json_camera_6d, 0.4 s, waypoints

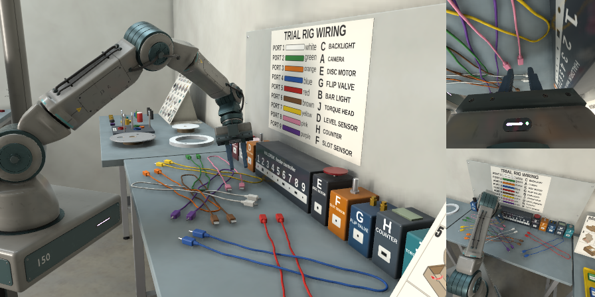R 46 48 1145, 13 95 -27, 99 -15 -5, 30. Base. Camera 1237, 0 -97 -24
{"arm": {"position": [0.046, 0.048, 1.145], "rotation": [0.094, 0.264, 0.960, 0.987, -0.154, -0.054], "gripper": 0.030}, "base": [0.000, 0.000, 0.000]}

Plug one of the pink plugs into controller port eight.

{"arm": {"position": [0.048, 0.059, 1.149], "rotation": [0.117, 0.264, 0.957, 0.985, -0.155, -0.078], "gripper": 0.030}, "base": [0.000, 0.000, 0.000]}
